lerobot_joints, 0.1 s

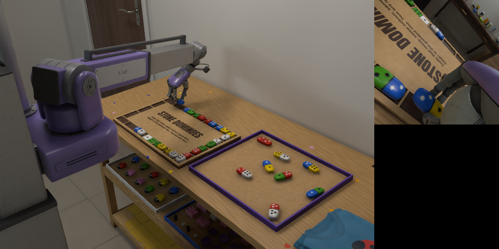R joints -24 78 309 21 -109 -157, 643 326 55, 0 12 -99, -100 -1 0, 24, tips 16 28 121, 24 68 123, 6 67 122, -7 29 63, -17 31 57. Torso joints 688. Base. Camera -303 -1089 883, 50 72 -49, 80 -60 -6
{"j1.pos": -24.2, "j2.pos": 77.5, "j3.pos": 309.1, "j4.pos": 20.6, "j5.pos": -109.0, "j6.pos": -157.4, "grip.pos": 26, "thumb_x.pos": 15.7, "thumb_y.pos": 28.2, "thumb_z.pos": 121.2, "index_x.pos": 23.9, "index_y.pos": 67.8, "index_z.pos": 122.8, "middle_x.pos": 5.9, "middle_y.pos": 66.5, "middle_z.pos": 122.4, "ring_x.pos": -7.5, "ring_y.pos": 28.9, "ring_z.pos": 63.4, "little_x.pos": -17.2, "little_y.pos": 31.3, "little_z.pos": 56.5, "t1.pos": 688.0, "forward.pos": 0.0, "left.pos": 0.0, "turn_left.pos": 0.0}

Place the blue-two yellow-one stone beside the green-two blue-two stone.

{"j1.pos": -24.3, "j2.pos": 76.7, "j3.pos": 313.4, "j4.pos": 20.5, "j5.pos": -108.2, "j6.pos": -157.7, "grip.pos": 10, "thumb_x.pos": 16.9, "thumb_y.pos": 39.0, "thumb_z.pos": 117.6, "index_x.pos": 22.6, "index_y.pos": 61.9, "index_z.pos": 121.8, "middle_x.pos": 6.4, "middle_y.pos": 61.0, "middle_z.pos": 120.5, "ring_x.pos": -7.7, "ring_y.pos": 29.2, "ring_z.pos": 62.2, "little_x.pos": -16.7, "little_y.pos": 31.3, "little_z.pos": 57.3, "t1.pos": 688.0, "forward.pos": 0.0, "left.pos": 0.0, "turn_left.pos": 0.0}
